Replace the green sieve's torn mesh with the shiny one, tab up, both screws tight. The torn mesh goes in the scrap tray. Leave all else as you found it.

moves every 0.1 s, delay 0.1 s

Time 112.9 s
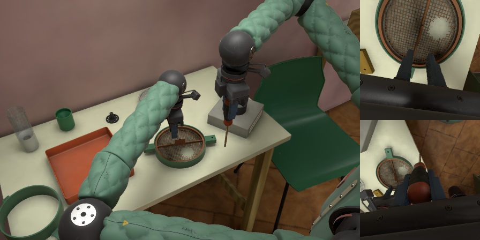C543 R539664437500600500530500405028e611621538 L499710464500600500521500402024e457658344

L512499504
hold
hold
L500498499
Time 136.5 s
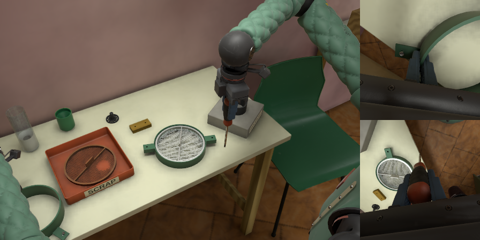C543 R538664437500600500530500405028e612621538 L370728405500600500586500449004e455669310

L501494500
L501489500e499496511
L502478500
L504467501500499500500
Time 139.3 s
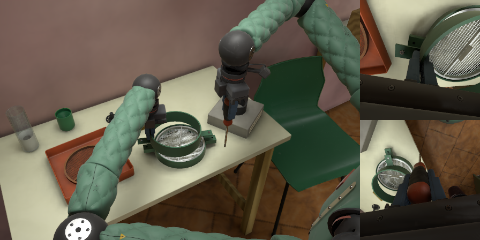C543 R538664437500600500530500405028e612622538 L479712461498600500599502516004e456659335

L506508502
hold
L500496499501500499500
hold
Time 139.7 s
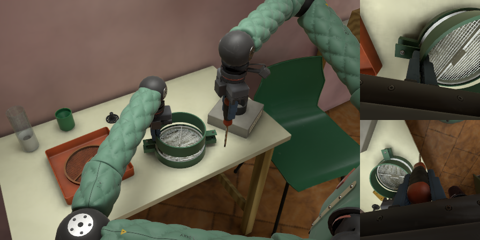C543 R538664437500600500530500405028e612621538 L481715462499600500598501518004e456660339

L501498499500500498500
L501500500
L501503501501501498500
L500505500501501498500
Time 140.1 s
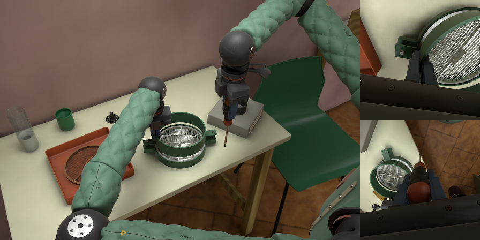C543 R538664437500600500530500405028e612621538 L481716462500600500598500518004e456661338

L500504500501501498500
hold
hold
hold
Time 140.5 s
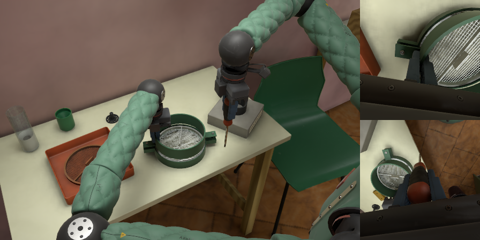C543 R538664437500600500530500405028e612621538 L481718462501600501599499517004e456663338

L501498499
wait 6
L501498499499500500500
hold
hold
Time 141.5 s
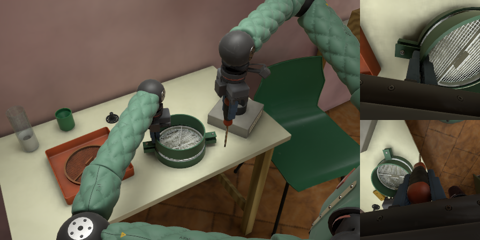C543 R538664437500600500530500405028e612621538 L481718462500600500599500517004e456662338

L501497500
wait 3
L501499499
L501500499
L501500500
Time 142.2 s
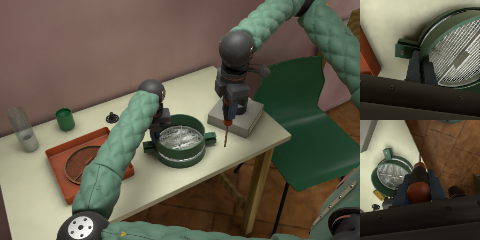C543 R538664437500600500530500405028e612621538 L481718462500600500599500517004e456662338

L501500500
hold
L501499500
hold
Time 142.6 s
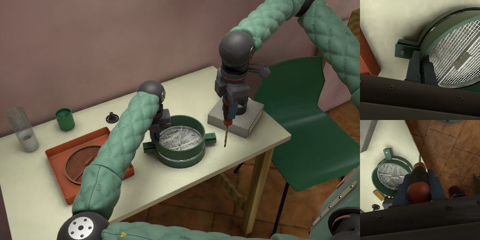C543 R538664437500600500530500405028e612621538 L480719462500600500599500517004e456663338

L500497499
L501497498
hold
hold
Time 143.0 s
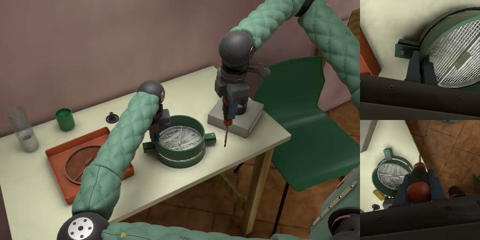C543 R538664437500600500530500405028e612621538 L480719462500600500599500517004e456663338

L502497500
hold
L502498500
L501498501
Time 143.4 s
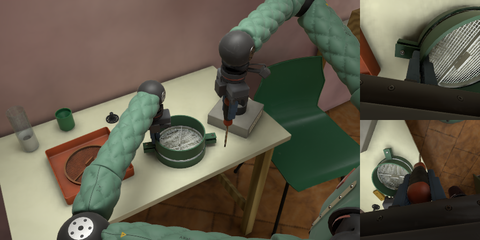C543 R538664437500600500530500405028e612621538 L481719462500600500599500517004e456663338

hold
hold
L501497499
hold
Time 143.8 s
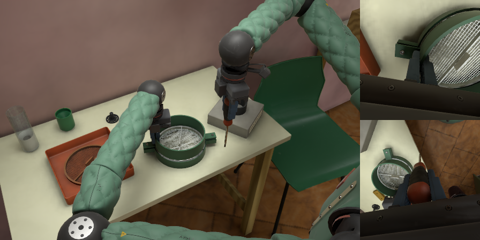C543 R538664437500600500530500405028e612621538 L481719462500600500599500517004e456663339

L501498499
L501499499
L501500499
hold
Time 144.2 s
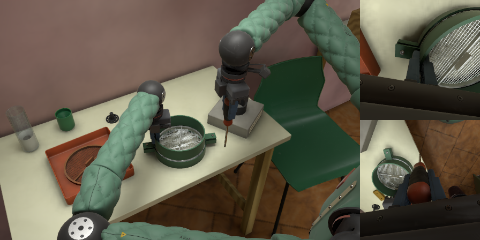C543 R538664437500600500530500405028e612621538 L481719462500600500599500517004e456663338

hold
hold
L501499500
L501500500
L501502500
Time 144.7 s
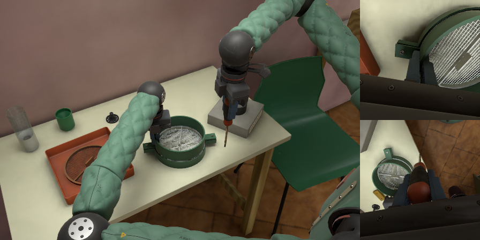C543 R538664437500600500530500405028e612621538 L480720462500600500599500517004e456664338

L502501499
hold
hold
L501500500
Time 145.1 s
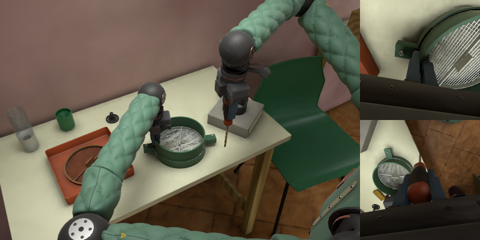C543 R538664437500600500530500405028e612621538 L481721462500600500599500517004e456664338

hold
L501500500500500500520
hold
hold
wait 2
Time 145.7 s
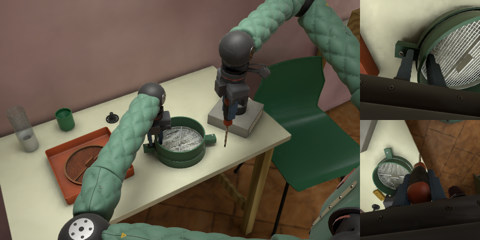C543 R538664437500600500530500405028e612621538 L481721462500600500599500517024e456664338

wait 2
L500499499
hold
L500499499
hold
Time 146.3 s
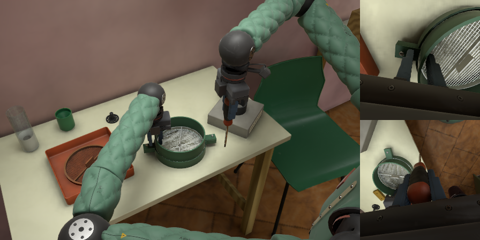C543 R538664437500600500530500405028e612621538 L480721462500600500599500517024e456664338

hold
L501490500
R500498500 L501480500500501500531
R494498501 L500471500501504498500e501490503
R487499504500501500500e492508499 L500469499501510495500
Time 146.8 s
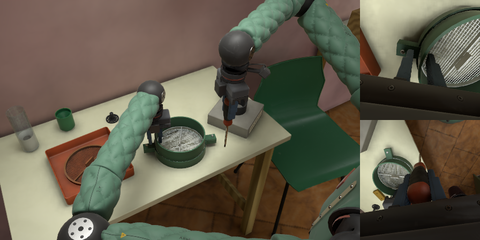C543 R538664437500600500530500405028e612621538 L480718462500600500599500516024e456663338

R473500509e487508498 L496475498503519491500
R461499513500502501500e482507496 L492484498505526488500
R453503514500502500500e478512494 L488498496507530486500
R450502515500502500500e477510492 L487502496509530486500
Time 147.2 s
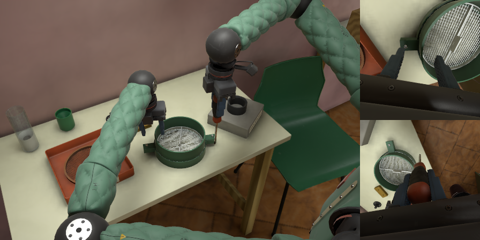C543 R528664441500600500529500404028e607623537 L479709462512599502599488492055e455661335

R449501516500502501500e476509490 L488505496511531486500
R451500516501503501500e476509490 L489505497513530487500
R451500517e474509488 L489505497515530487500
R452500517500502501500e474508487 L489505497515528487500
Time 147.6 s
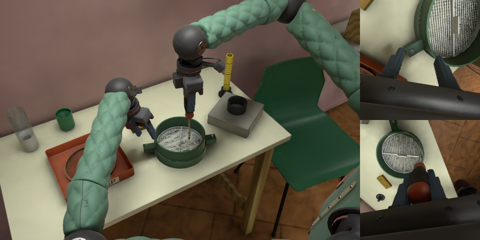C543 R507665448501600500525500403028e599625533 L473711461534594507582474449055e455671331

R451501517500502501500e473509486 L488505497517528487500
R451503517500503501500e472508484 L488504498519527488500
R454507515 L488504497520525489500
R459510514501502501500 L489504497520524489500
